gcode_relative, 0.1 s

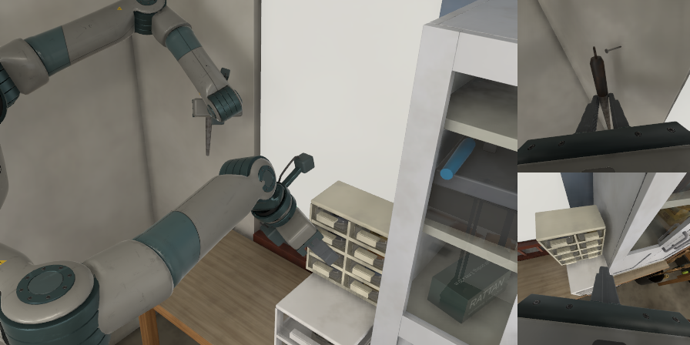R 789 -185 1178, 58 22 -78, 35 -94 0, 0. L 565 501 1159, -17 87 -46, 99 15 -9, 24. Camera 607 -920 1806, 6 85 -52, 100 -7 0

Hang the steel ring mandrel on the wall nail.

T2 G91 G1 X1.3 Y1.4 Z-0.8 A0.0 B0.0 C0.0 S0.0
